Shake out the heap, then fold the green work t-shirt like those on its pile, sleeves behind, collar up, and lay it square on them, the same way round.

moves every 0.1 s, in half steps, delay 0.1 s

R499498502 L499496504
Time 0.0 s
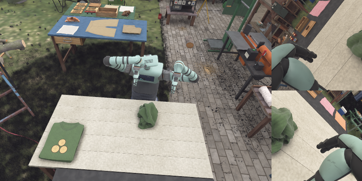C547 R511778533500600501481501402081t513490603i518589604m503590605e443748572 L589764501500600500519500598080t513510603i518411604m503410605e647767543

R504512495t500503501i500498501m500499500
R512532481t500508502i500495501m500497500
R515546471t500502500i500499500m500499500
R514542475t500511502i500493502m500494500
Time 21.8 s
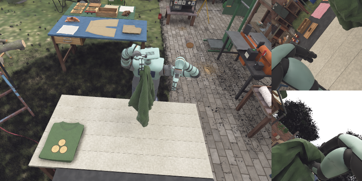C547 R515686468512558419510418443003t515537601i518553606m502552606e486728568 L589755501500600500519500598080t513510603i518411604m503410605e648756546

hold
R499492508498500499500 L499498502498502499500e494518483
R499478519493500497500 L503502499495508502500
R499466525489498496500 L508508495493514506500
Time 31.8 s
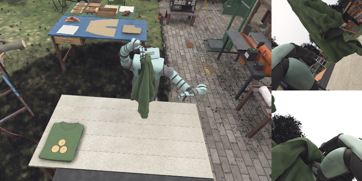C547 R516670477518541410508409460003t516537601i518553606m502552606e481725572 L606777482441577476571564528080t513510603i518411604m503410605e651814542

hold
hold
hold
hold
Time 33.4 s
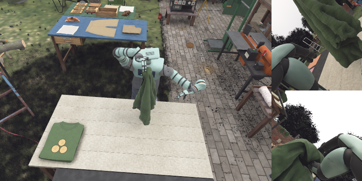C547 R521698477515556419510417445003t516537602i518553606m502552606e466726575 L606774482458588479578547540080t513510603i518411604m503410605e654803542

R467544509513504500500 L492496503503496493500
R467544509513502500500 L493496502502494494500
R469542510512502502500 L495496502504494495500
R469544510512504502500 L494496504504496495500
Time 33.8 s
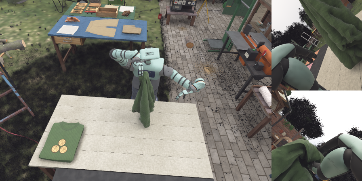C547 R515709479514563424510422438003t516536602i518553606m502552606e458729575 L605774482463591480579542544080t513510603i518411604m503410605e655800542

R467544509511504500500 L494494504502496494500
R467544507511502500500 L493496502503496493500
R467544507512502502500 L493496502505496493500
R467544509512504502500 L495496502505496493500
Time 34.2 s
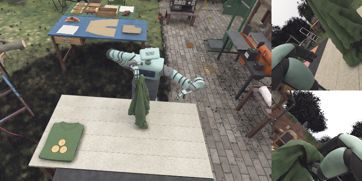C547 R509720480511569429509428431003t516536602i518553606m502551606e451732576 L604774482468593481579537548080t513510603i518411604m503410605e655797542

R469544510513504500500 L497496503502496494500
R469542510513504500500t503532479 L495496502502496494500
R469542508512502502500 L493496502505494493500
R467544507510502502500i498470484 L493496502505494493500
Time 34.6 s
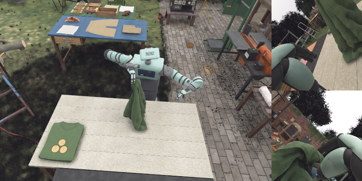C547 R502730481508576435508435425003t515536602i518552606m502551606e445734578 L603774482473595483580532551080t513510603i518411604m503410605e655795542

R467544509511504500500 L495496502502496494500
R467544509513504500500 L494496504502496494500
R469544508513504500500 L494496504505496493500
R469544508512502502500 L495494502504496495500
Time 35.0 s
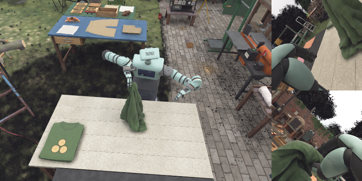C547 R495741482506581442507441419003t516535602i518552606m502551606e440737580 L602774482478596485579527555080t513510603i518411604m503410605e655792542

R469544508512502502500 L495496502504496495500
R467542509511504500500 L493496502503496493500
R464540510511504500500 L493498502502496494500
R460538510511502500500 L493500502503496497500
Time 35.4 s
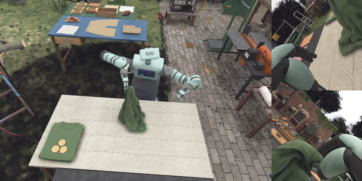C547 R488752484504586449506449414004t515535602i518552606m502550605e436741581 L602774482483598488578521559080t513510603i518411604m503410605e654789541

R460538510510502502500 L491502501504496495500
R460536510508502501500t503534478 L490502503504496495500
R460536510509502499500e483512511 L490502503503498497500
R462536511511502500500 L493502502501498496500
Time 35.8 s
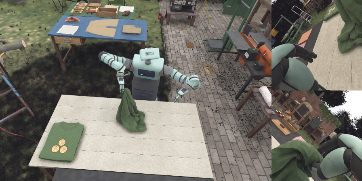C547 R479761486503589455504455411004t515535603i518552606m502550605e431744584 L600775482487599490577516562080t513510603i518411604m503410605e653787541

R462536511511502500500 L493502502502496494500
R460538510508502501500 L491504501504496495500
R460538510508502501500 L491502501503498497500
R460536510511504500500 L491502501503498497500
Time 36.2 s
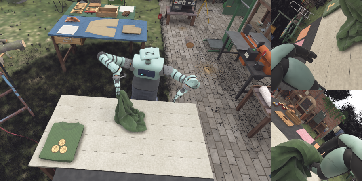C547 R471770488502592461503461408004t515535603i518552606m502550605e427748587 L598776482490599492576512564080t513510603i518411604m503410605e653786540

R462536511511504500500 L493502502503496497500
R462536511508502501500 L493502502504496495500
R460536510508502501500 L493502502504496495500
R460536509511502500500 L491502501
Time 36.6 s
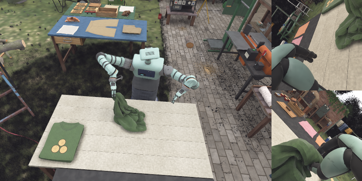C547 R462779490501595468501468405004t515535603i518551606m502550605e423751590 L597777481493600495575508566080t513510603i518411604m503410605e651785539

R460538509511502500500 L491502501501498496500
R462538511509502499500 L493502502504496495500
R462536511508504501500i498471484 L493502502504496495500
R462536511510504502500 L493502502504498495500
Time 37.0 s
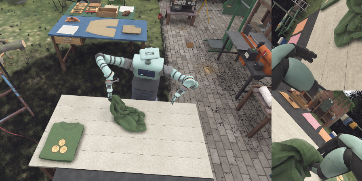C547 R453788491501597475500475403004t515534603i518551606m502550605e420755593 L595779481497600498573504568080t513510603i518411604m503410605e650784538

R462536509510502502500 L493502502503498497500
R463534507508502501500m502486493 L493502502501496496500
R476520506 L495500502
hold
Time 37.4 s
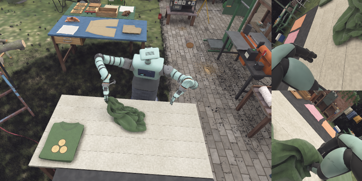C547 R444797493500598482498482402004t515534603i518551606m502550605e418758594 L594780481500600500572500570080t513510603i518411604m503410605e649783537

hold
hold
hold
hold
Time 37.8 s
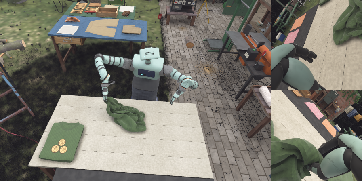C547 R444798494500598482498482402004t515534603i518551606m504550605e418758594 L593780481500600500572500570080t513510603i518411604m503410605e649783537

R503496503 L500496504
hold
hold
L501496503
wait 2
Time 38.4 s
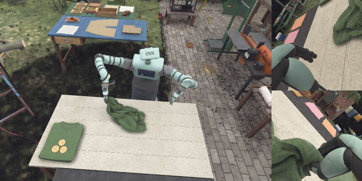C547 R444798494500598482498482402004t515534603i518551606m504550605e418758594 L593780481500600500572500570080t513510603i518411604m503410605e649783537

R494510504503500499500 L480510490500498500500t500499500
R489522507 L459524478500496500500t500494501i500504501m500502500
R485526505503500499500 L450530475500494500500t500498501i500502501
R485526505504500500500 L452530475500494500500t500492502i500504501m500503500
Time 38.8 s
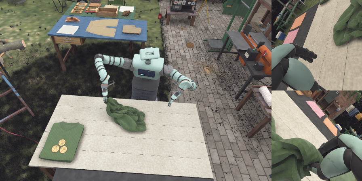C547 R442801494500599484498484401004t515534603i518551606m504550605e418759595 L588783478500600500570500571080t513507604i518413605m503411605e646784534

R487524506e502500494 L453528476499494502500t500500501i500501500m500503500
R489524507504500501500 L453528476499492502500t500499500i500502500
R489524507 L453530476500492500500t500498500i500501500m500501500
R487526506504500500500 L453530478500494500500t500491501i500505501m500502500e454526474
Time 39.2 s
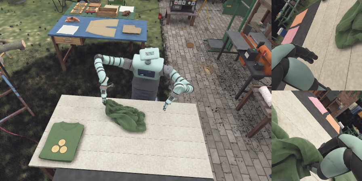C547 R439808495500599486498486401004t515534603i518551606m504550605e417760595 L577791472500600501566499575078t513506605i518416605m504414605e639788529

R487526506 L453528478497494501500t500498500i500502500m500501500
R487524506503500499500 L453528476497494501500t500492501i500507501m500504500
R489524507504500500500 L453530476500494500500t500505498i500500499m500502500
R489526507 L453530476500494500500t500499500i500502500m500502500
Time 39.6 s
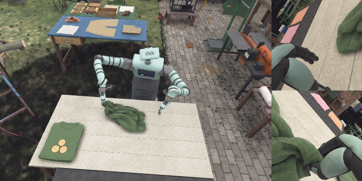C547 R436814496501599489498489401004t515534603i518551606m504550605e416761595 L566798466500600501563499578068t513499606i518420606m504417605e630793524

R489524507502500501500 L453528476497494501500t500488500i500508500m500506500
R489522507502498501500i498471485 L455528477497494501500t500499499i500501500m500504500
R492514503t502527485i499477489m500489495 L460528481500494500500t500494500i500504500
R497504503502500501500t499509496i499490496m500496498 L466526487500496500500t500506499i500498499m500502500
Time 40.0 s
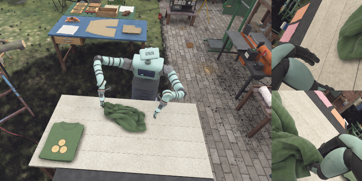C547 R434820497500600491499491400004t515534603i518551606m504550605e416763595 L556805460500600501559499581059t513495605i518424606m504421605e621796520

R501500503t497494501i500501499m500503500 L469524492497496501500t500503499
R501500503t497494501i501500499m500502500 L469524492t500502499i500499500m500503500
R501500503t497488501i501506500m500507500 L469524492500496500500t500497500i500503500m500501500
R501500503t498494500i500502500m500503500 L469524491500496500500t500498500i500502500m500502500
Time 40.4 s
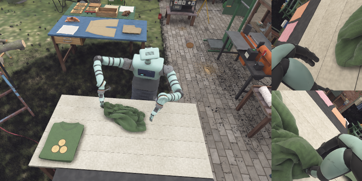C547 R433821497500600492499492400011t514529604i518552605m504552605e416763595 L549811458500600501557500582062t513498604i518424605m504423605e614799519

R501500503t499489500i500508500m500508500 L467524490499496502500t500495500i500503500
R499500502t500497500i500502500m500502500 L467526492500496500500t500491500i500506500m500504500
Rt500495500i500507500m500506500 L469524492498496499500t500499500i500501500m500501500
R501498503t501500500i500502500m500501500 L469524491497496501500t500494500i500505500m500503500
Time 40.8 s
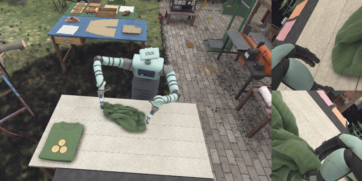C547 R433822497500600492499492400027t512519605i518558605m503558605e416764595 L541818455500600501554499584051t513491605i518429605m504426605e607801518

R501500503t501495500i500507500m500507500 L469524491499496502500t500503500i500499500
R501500503t501493500i500508500m500508500 L471522493t500502500
R501498503t500493500i500507500 L484514496500498500500
L497502501
